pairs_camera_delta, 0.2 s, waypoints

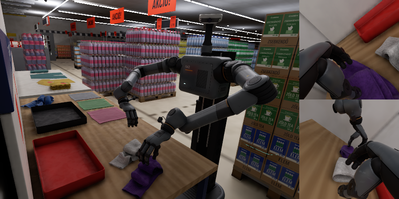R -102 141 1018, 12 99 -1, 45 -6 -89, 50, tips 17 13 123, 27 80 125, 6 80 125, -16 80 121. L -4 257 766, -22 97 12, 70 8 71, 57, tips 17 -10 124, 27 -83 125, 6 -84 125, -16 -84 121. Base. Camera 537, 4 -96 -29

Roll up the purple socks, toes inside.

R: position x=-1 y=+1 z=+0 rotation rx=-0.3 ry=+0.2 rz=-0.6 grip=-1 thumb thumb_x=+0 thumb_y=+0 thumb_z=+0 index index_x=+0 index_y=+0 index_z=+0 middle middle_x=+0 middle_y=+0 middle_z=+0 ring ring_x=+0 ring_y=+0 ring_z=+0 | L: position x=-3 y=+11 z=+3 rotation rx=-0.1 ry=+0.2 rz=+0.3 grip=+1 thumb thumb_x=+0 thumb_y=+1 thumb_z=+0 index index_x=+0 index_y=+0 index_z=+0 middle middle_x=+0 middle_y=-1 middle_z=+0 ring ring_x=+0 ring_y=-1 ring_z=+0
